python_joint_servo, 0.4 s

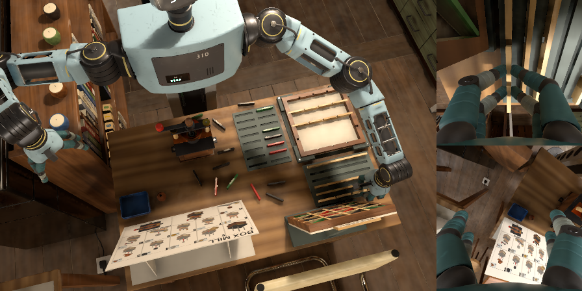R joints 97 102 -65 129 -70 115 91, 286 -393 353, 0 0 -100, -50 87 0, 112, tips 19 -66 131, 19 66 131, -19 66 131, -19 -66 131. L joints 61 56 -77 50 85 -71 -8, 512 511 28, 0 0 -100, -100 1 0, 0, tips 19 7 130, 19 -9 131, -19 -8 131, -19 8 131. Torso joints 750. Base. Camera 686 -37 1232, -35 6 -93, 23 97 -2
right.servo_j([1.689, 1.784, -1.138, 2.249, -1.226, 2.005, 1.587])
right.gripper.move(0.112)
right.move_thumb(0.019, -0.066, 0.131)
right.move_index(0.019, 0.066, 0.131)
right.move_middle(-0.019, 0.066, 0.131)
right.move_ring(-0.019, -0.066, 0.131)
left.servo_j([1.069, 0.972, -1.345, 0.864, 1.484, -1.239, -0.136])
left.gripper.move(0.000)
left.move_thumb(0.019, 0.007, 0.130)
left.move_index(0.019, -0.009, 0.131)
left.move_middle(-0.019, -0.008, 0.131)
left.move_ring(-0.019, 0.008, 0.131)
torso.move(0.750)
base.move(0.000, 0.000, 0.000)

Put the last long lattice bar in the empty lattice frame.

right.servo_j([1.690, 1.786, -1.137, 2.250, -1.225, 2.005, 1.587])
left.servo_j([1.008, 1.370, -1.323, 1.428, 1.506, -1.250, 0.044])
left.move_thumb(0.019, -0.021, 0.111)
left.move_index(0.019, 0.033, 0.094)
left.move_middle(-0.019, 0.033, 0.095)
left.move_ring(-0.019, -0.033, 0.095)
